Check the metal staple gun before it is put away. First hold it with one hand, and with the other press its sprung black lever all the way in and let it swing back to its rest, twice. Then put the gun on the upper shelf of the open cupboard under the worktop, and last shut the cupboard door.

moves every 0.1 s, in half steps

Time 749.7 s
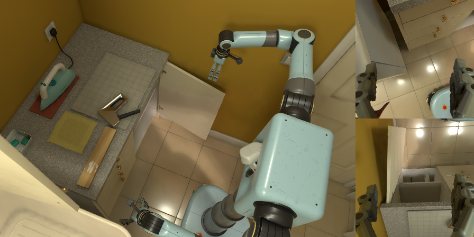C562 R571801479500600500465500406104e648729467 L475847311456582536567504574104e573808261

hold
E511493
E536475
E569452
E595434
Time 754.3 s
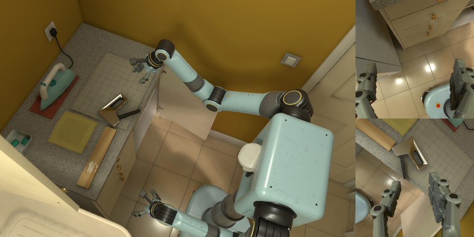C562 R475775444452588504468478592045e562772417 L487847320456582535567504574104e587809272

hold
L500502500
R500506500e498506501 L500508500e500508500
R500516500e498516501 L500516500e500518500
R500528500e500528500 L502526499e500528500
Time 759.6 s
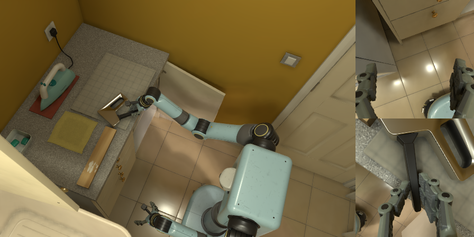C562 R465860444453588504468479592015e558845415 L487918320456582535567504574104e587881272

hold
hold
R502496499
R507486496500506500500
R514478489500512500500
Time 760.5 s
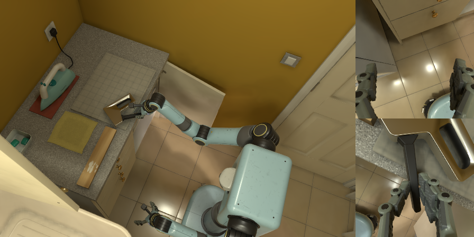C562 R473857439455588515490478597014e561851407 L487919320456582535567504574104e587881272

R548496460500544500500
R543496464500542500500
R532506473500532500500
R520516483500520500500
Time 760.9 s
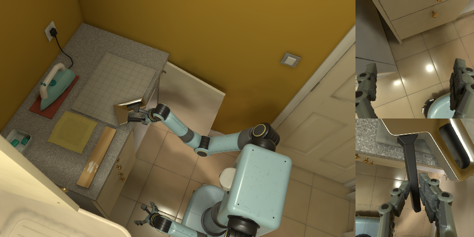C562 R481857431460588527517478596014e562857394 L487919319456582535567504574104e587881272

R510516494
R503510498500504500525
hold
hold
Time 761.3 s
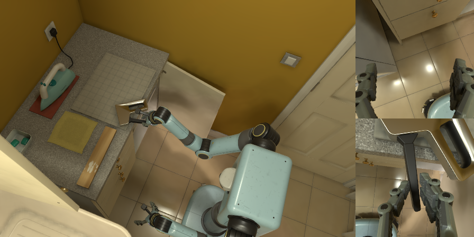C562 R482860431461588528520479596022e564858392 L487918320456582535567504574104e587881272

hold
hold
hold
R502494499
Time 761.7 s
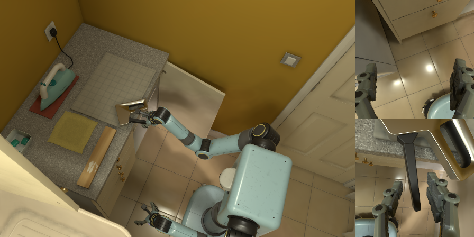C562 R482860431462588528520478595040e564858392 L487919319456582535567504574104e587881272

R500472500
R496448505501498497500
R479446523501484490500
R460462546500470481500
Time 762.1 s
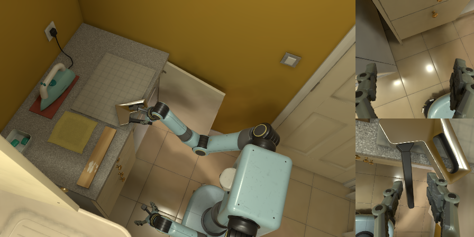C562 R479852433463589526513477596040e559853396 L487918319456582535567504574104e587881272

R455484575494458475500
R462494594489454474500
R480494607481456477500
R497488608475462483500
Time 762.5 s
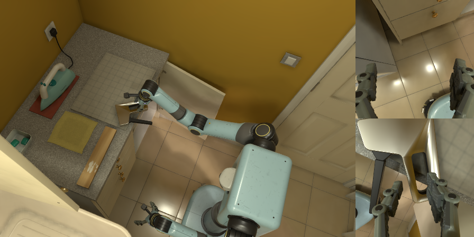C562 R473850451475596508481487597040e552835416 L487919320456582535567504574104e587881272

R512482594475470490500
R518480574477480498500
R514486541487488501500
hold
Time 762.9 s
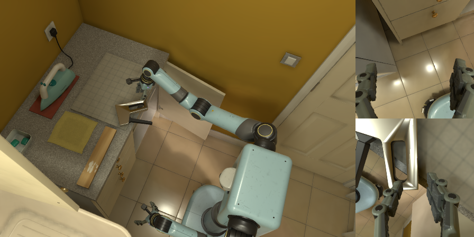C562 R475847464477597492468500595040e553819431 L487918320456582535567504574104e587881272

R500500500500500500500
hold
hold
hold
R498516497
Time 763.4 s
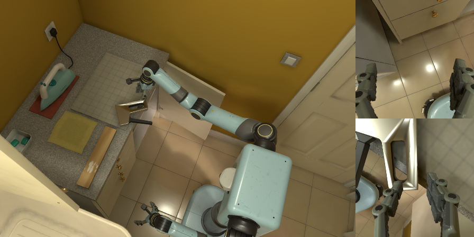C562 R475847464477597492469500595040e553819431 L487919320456582535567504574104e587881272

R496532493500502500500
R494548490
R492548491500504500500
R493544493
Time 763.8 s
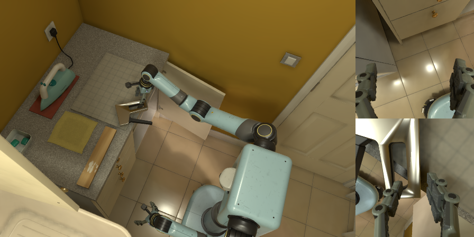C562 R474855462477597492470501595040e553823429 L487919320456582535567504574104e587881272

R493538497
R500532500
R506526501
R514518503
